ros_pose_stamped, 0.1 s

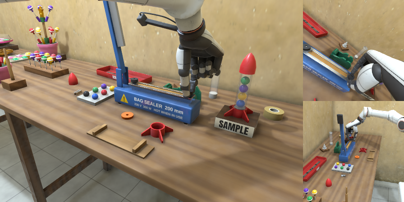R 642 -407 104, 0 0 -100, 100 -5 0, 13, tips 21 41 177, 22 87 178, 10 63 99, -14 58 89, -31 58 80. Base. Camera 59 -600 344, 79 45 -42, 49 -87 0
pose: {position: {x: 0.6416, y: -0.4069, z: 0.1040}, orientation: {x: 0.725, y: 0.689, z: 0.000, w: 0.002}}
gripper: {position: 0.0134}
thumb: {thumb_x: 0.0207, thumb_y: 0.0406, thumb_z: 0.1773}
index: {index_x: 0.0222, index_y: 0.0873, index_z: 0.1782}
middle: {middle_x: 0.0097, middle_y: 0.0633, middle_z: 0.0987}
ring: {ring_x: -0.0138, ring_y: 0.0582, ring_z: 0.0886}
little: {little_x: -0.0309, little_y: 0.0580, little_z: 0.0797}
base: {forward: 0.0000, left: 0.0000, turn_left: 0.000}

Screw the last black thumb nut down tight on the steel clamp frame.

pose: {position: {x: 0.6419, y: -0.4064, z: 0.1044}, orientation: {x: 0.725, y: 0.689, z: 0.000, w: 0.003}}
gripper: {position: 0.0152}
thumb: {thumb_x: 0.0122, thumb_y: 0.0407, thumb_z: 0.1768}
index: {index_x: 0.0303, index_y: 0.0883, index_z: 0.1782}
middle: {middle_x: 0.0097, middle_y: 0.0632, middle_z: 0.0983}
ring: {ring_x: -0.0139, ring_y: 0.0582, ring_z: 0.0882}
little: {little_x: -0.0303, little_y: 0.0580, little_z: 0.0794}
base: {forward: 0.0001, left: 0.0000, turn_left: 0.000}
